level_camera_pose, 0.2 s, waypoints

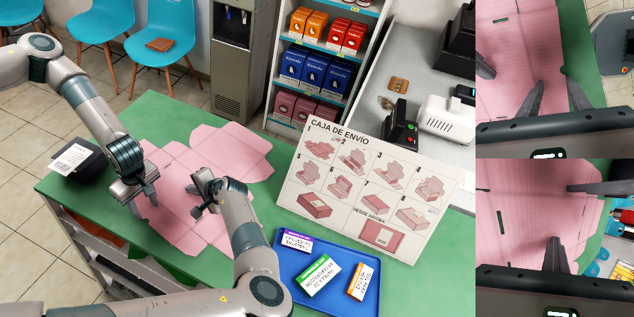R -102 872 638, -48 69 54, -48 -72 50, 0. L -228 874 559, 4 100 4, -64 6 -77, 52. Base. Camera 888, 4 75 66, 100 -6 0
R474718409452569554452428550000 L443719390504600504436506423052 B500500500

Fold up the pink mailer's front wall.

R474722408452572551451430552000 L444718391505600506436508423050
